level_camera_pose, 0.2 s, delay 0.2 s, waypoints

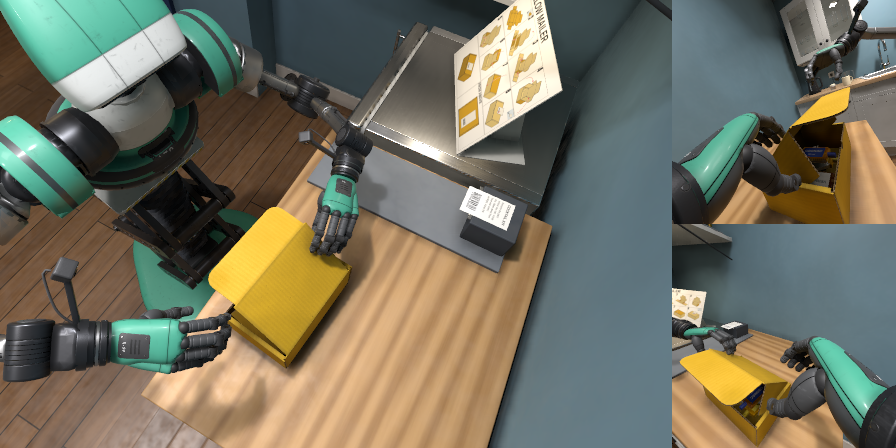R -168 646 180, 44 76 48, 90 -33 -30, 59, tips 15 10 124, 21 84 126, 4 84 125, -13 84 122, -28 85 109. L 6 742 372, -35 73 -58, -6 60 79, 60, tips 15 -10 124, 21 -85 125, 4 -84 125, -12 -84 122, -27 -86 109. Base. Camera 1724, 6 87 48, 100 -6 0
R458662295544576548590467470059t500500500i500500500m500500500r500500500l500500500 L501685343465573442494560579060t500500500i500500500m500500500r500500500l500500500 B500500500

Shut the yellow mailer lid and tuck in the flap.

R467659313536593510584472453043t500507499i500494500m500497500r500496500l500497500 L502686343465573441494561579059i500502501l500501500
